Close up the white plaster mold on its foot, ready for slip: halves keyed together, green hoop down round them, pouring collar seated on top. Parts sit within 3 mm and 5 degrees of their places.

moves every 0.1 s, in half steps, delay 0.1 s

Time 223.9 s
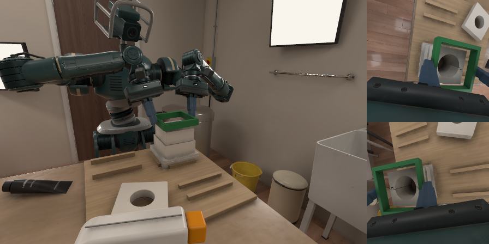C518 R478549392534591476417518448000e390511380 L508546407502591458410483460000e550534480

hold
hold
hold
R507490508500496500500 L484498497496502509500
R503486508501496503500 L481496498494502513500
R505490509502496501500 L483500499
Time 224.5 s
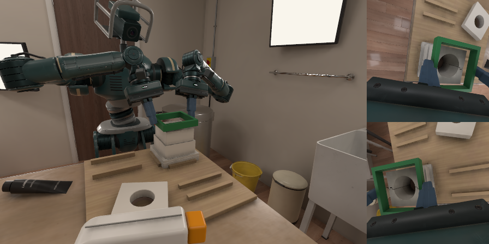C518 R477548392532592476416515447000e391510381 L507546408499590457411480459000e550535481

R507500508501496498500 L486504496497502505500
R510506507 L489506495
R509508509 L489510495
R509512509 L488514497
R509514509 L488514497
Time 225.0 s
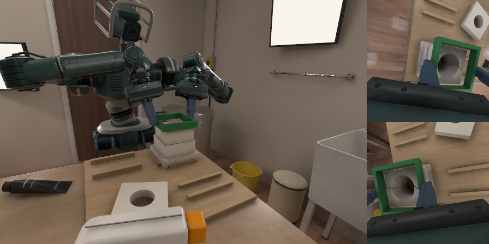C518 R477550392531592476416514447000e391511381 L507548408499590457411479459000e550536482

R509510509 L488508497
hold
hold
R509494509 L488498497
R509486509 L488490497
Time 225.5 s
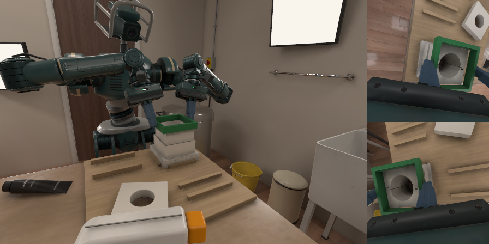C518 R477550393531592475416514447000e391511380 L507548408499590456411479459000e551536483

R510480507 L489482495
R509480509 L487480494
hold
R509494509 L488494497
L488498497
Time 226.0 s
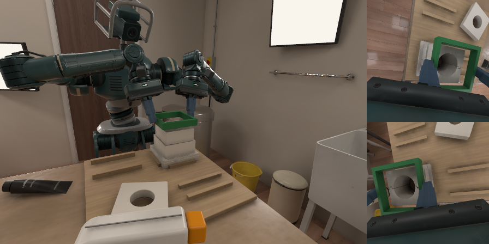C518 R477547392531592476416514447000e391510381 L507545408499590457411479459000e550535481

hold
hold
R514498509 L493498497
R517500510 L496500498497504505500
R515506511502498496500 L495506497
R513512510 L491514496
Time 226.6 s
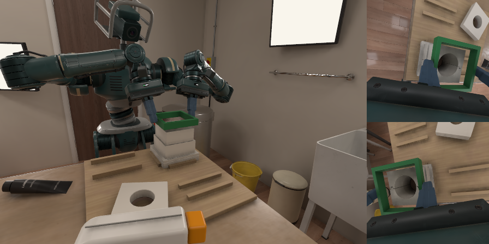C518 R478548393531592476416514447000e392510381 L508546408498590457411478459000e551535483

R509512509 L489514495
R510512507 L489512495
R510512507 L488512497
R510514507 L488514497
L488512497
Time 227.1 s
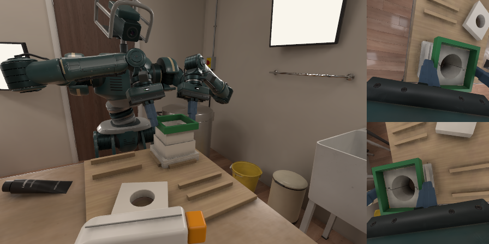C518 R478551393531592475416514447000e392512381 L508549408498590456411478459000e551537484

R509506509
hold
hold
R509494509 L488496497
R509486509 L488488497
R509480509 L486480496
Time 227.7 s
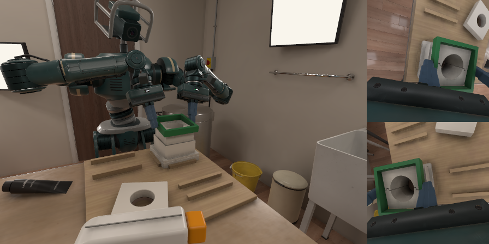C518 R478551393531592476416514447000e392512381 L508550408498590457411478459000e551536484

R507480508 L486480496
R509486509
R509492509 L488494497
hold
hold
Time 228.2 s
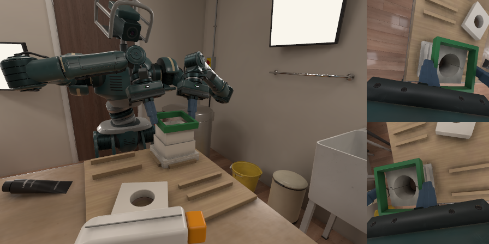C518 R478549393531592475416514447000e392510381 L508547408498590457411478459000e551535483

R510496507492496489500 L489498495488504497500
R510498507483496485500 L486498496479504492500
R509500509486496487500 L486500498483504494500
R509504509 L488504497
R510508507 L489508495
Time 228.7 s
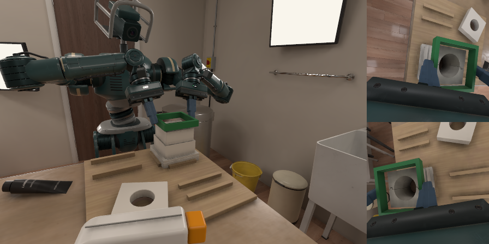C518 R478549393536588467417514446000e391511381 L508547408503586449410480462000e552536485

R510510507 L489512495
R509510509 L486514496
R507512508 L486514496
R507512508
L488512497
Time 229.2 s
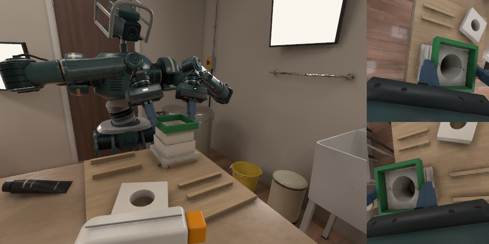C518 R478551393537587467417514446000e391512380 L508549408503585448410479462000e552537486

hold
hold
R507504508 L486504496
R507496508 L486498496
R509488509 L487486494
R509482509 L488480497
